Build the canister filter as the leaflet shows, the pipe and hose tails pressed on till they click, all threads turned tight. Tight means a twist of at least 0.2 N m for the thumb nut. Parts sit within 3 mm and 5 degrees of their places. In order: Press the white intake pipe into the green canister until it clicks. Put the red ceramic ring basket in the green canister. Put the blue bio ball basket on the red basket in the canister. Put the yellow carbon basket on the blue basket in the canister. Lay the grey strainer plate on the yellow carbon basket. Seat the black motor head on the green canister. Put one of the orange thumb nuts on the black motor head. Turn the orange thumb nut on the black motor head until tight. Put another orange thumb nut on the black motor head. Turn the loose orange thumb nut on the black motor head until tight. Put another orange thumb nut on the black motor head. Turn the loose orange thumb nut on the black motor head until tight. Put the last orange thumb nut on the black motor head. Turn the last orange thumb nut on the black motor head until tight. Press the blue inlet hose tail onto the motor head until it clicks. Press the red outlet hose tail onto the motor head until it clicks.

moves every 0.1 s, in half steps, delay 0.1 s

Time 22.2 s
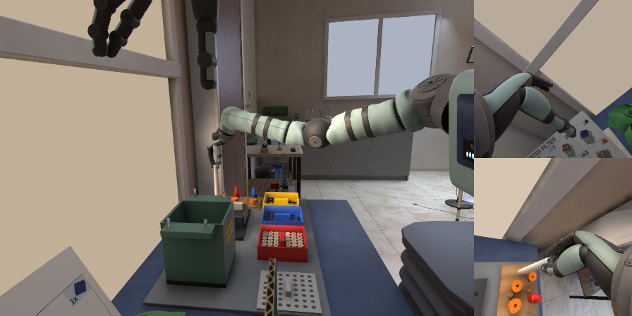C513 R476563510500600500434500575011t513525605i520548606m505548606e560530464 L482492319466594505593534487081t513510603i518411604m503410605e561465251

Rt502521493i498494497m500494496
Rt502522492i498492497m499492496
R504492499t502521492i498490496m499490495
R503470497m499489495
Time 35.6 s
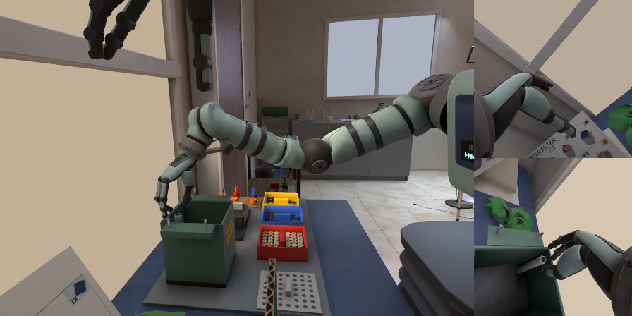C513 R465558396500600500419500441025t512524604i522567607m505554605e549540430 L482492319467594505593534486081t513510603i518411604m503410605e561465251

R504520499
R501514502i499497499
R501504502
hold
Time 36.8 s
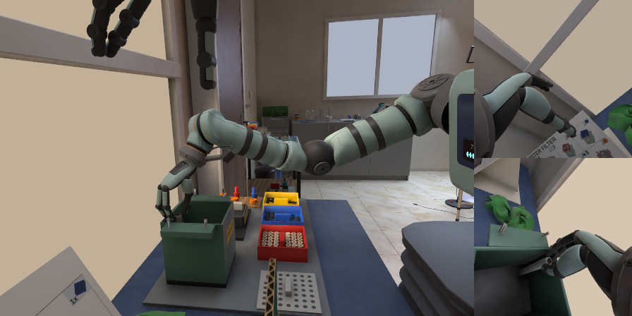C513 R465562395500600500419500441013t512525604i520551605m505550605e549541429 L482492319466594505593534487081t513510603i518411604m503410605e561465251

Ri500496500m500497500
Rt501500500i500501500m500499500
Rt501505499i500499499m500498498
Rt501510498i499497499m500496498
Rt501512497i499495498m500494497
hold
Rt500508498
Rt500507498
Rm499495498
R503494501
R503492501
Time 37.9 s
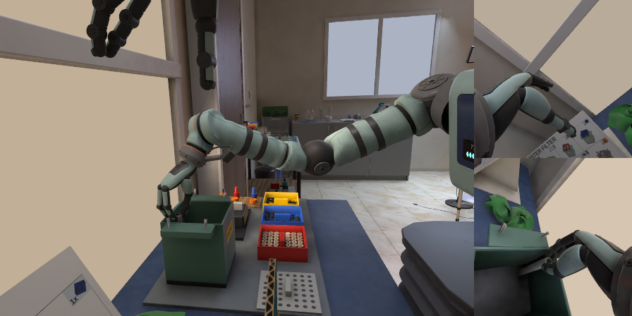C513 R465562395500600500419500441009t513526604i520548605m506548605e549541429 L482492318466594505593534487081t513510603i518411604m503410605e561465251

R504492501
hold
hold
Rt500506499i500498500m500497499
R503494503t500502500i500499500m500499500
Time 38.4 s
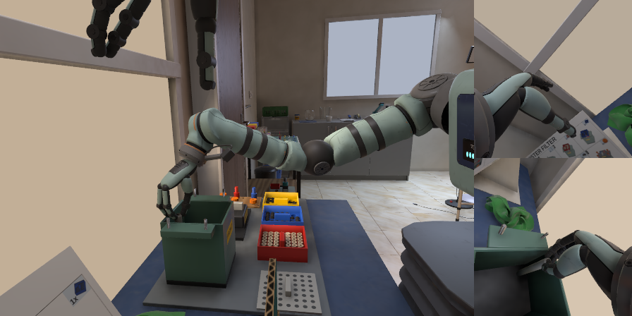C513 R465561395500600500419500441009t513527604i520548604m505548605e549541429 L482492319466594505593534487081t513510603i518411604m503410605e561465251

Rt500499500i500501500m500501500
Rt500498500m500501500
Rt500498500i500502500m500502500
Rt500498500i500502500
Rt500499500
Rt500501500i500503500m500504500
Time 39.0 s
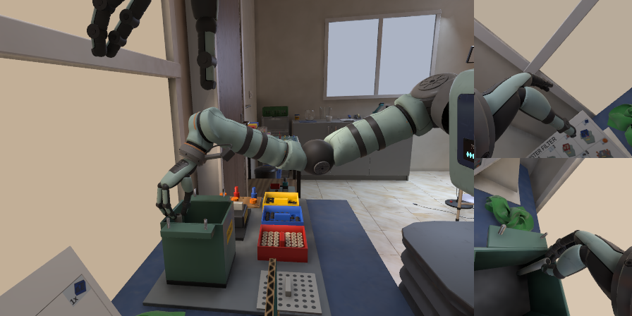C513 R465561396500600500419500441014t513524604i520551605m505550606e549540429 L482492318466594505593534487081t513510603i518411604m503410605e561465251

Rt500501500i500503500m500504500
Rt500500501
Rt500499500
Ri500501501m500501500
R503494501
R503482501i500501500
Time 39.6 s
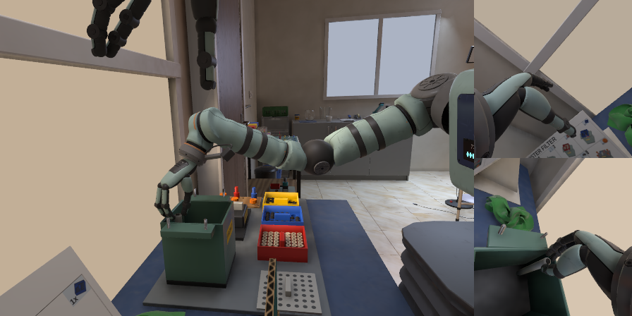C513 R465561396500600500419500441017t513524604i520554605m505554606e549540429 L482492318466594505593534487081t513510603i518411604m503410605e561465251

R504474501
R504482501
R503492501
hold
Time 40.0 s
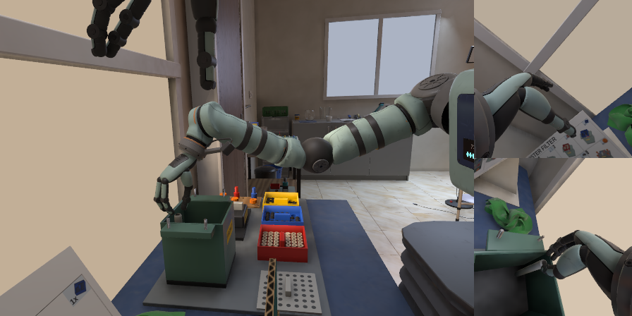C513 R465558395500600500419500441018t513524604i520555605m505554606e549539429 L482492318466594505593534487081t513510603i518411604m503410605e561465251

hold
R525474512501508497500t500497500i500503500m500504499
R553456524502518493500t500494500i500506500m500506499
R583464539500530487500m500506500
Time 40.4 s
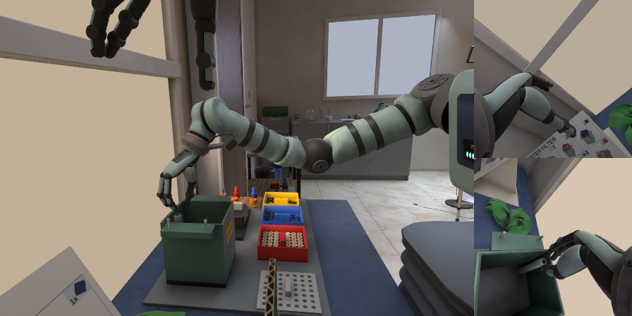C513 R468554397501600500417501445021t513523604i520556605m505556605e549540430 L482492318467594505593534487081t513510603i518411604m503410605e561465251

R609480551500540483500
R620492558502544482500
R620502558502544482500
R613524556500544481500
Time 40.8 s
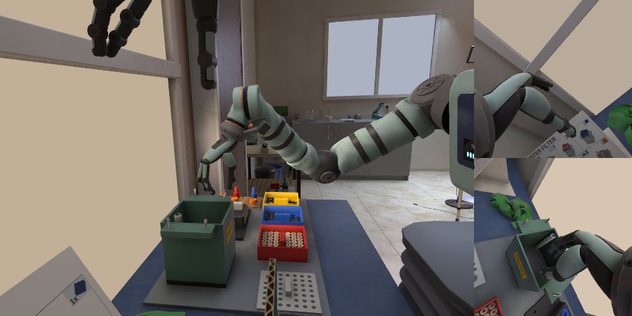C513 R491551408511599499405511472030t513518604i520561605m505561605e557550440 L482492319466594505593534487081t513510603i518411604m503410605e561465251

R605548552498540482500e569522590
R597572547499536484500e580530578
R588590541497532486500e590548545
R579598538497528486500e598560519
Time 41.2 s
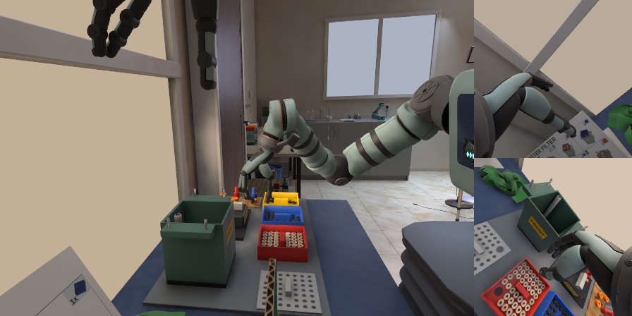C513 R516566419521597492402522503030t513518604i520561605m505561605e578560459 L482492319466594505593534487081t513510603i518411604m503410605e561465251

R571594533498526488500e592554504
R545558518499516492500e559532499
R515518507
hold
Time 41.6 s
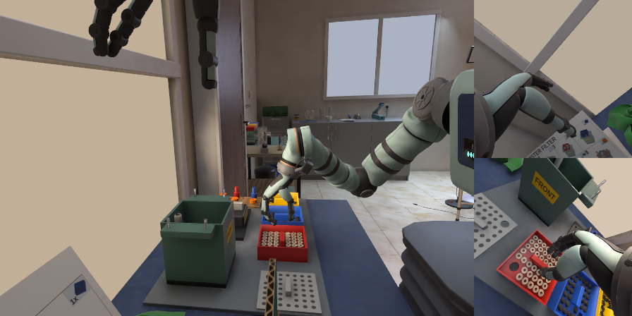C513 R525579423526596488405527514030t513518604i520561605m505561605e591568459 L482492319466594505593534487081t513510603i518411604m503410605e561465251

R500498500
hold
hold
R504516499
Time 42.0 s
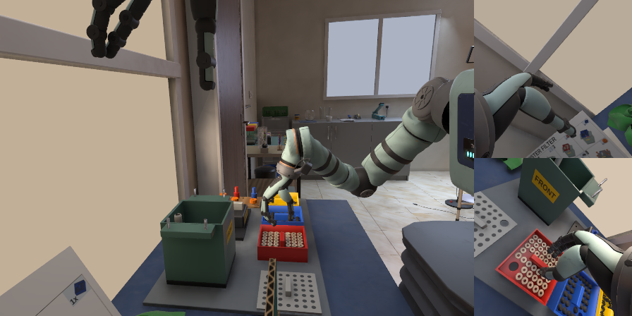C513 R525580424526596488405528514030t513518604i520561605m505561605e592568459 L482492319467594505593534487081t513510603i518411604m503410605e561465251

R503536497
R501540497
R502536499498500501500
R503532501
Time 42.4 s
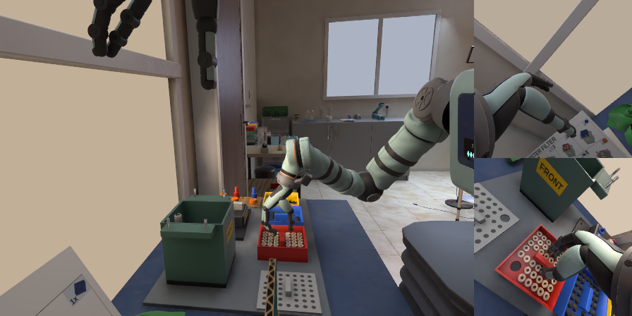C513 R525587423526596488405528514030t513518604i520561605m505561605e595571457 L482492319466594505593534487081t513510603i518411604m503410605e561465251

R503526501
R502514499
hold
hold
